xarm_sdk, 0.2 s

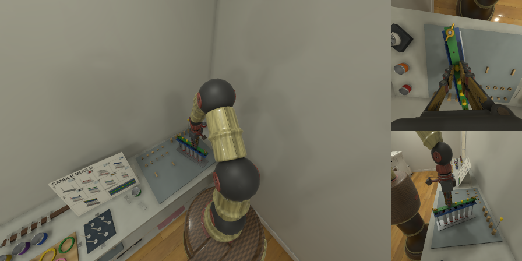R 497 -203 220, 0 0 -100, -15 99 0, 16. Base. Camera 40 142 1057, 52 -39 -76, -60 -80 0
arm.set_servo_cartesian([497.1, -203.0, 219.8, 179.9, 0.0, -171.3])
arm.set_gripper_position(102)
base.move(0.0, 0.0, 0.0)

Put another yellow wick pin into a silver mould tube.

arm.set_servo_cartesian([496.8, -202.8, 220.1, 179.9, -0.1, -171.3])
arm.set_gripper_position(154)
base.move(-0.1, -0.1, 0.0)
